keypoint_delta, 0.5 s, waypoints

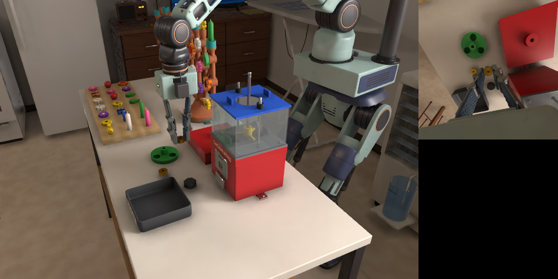R -93 474 838, 0 100 0, 91 1 41, 23. Base. Camera 578, -1 51 86, 100 3 0

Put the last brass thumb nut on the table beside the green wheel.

R498574501507501504488501493 B500500500
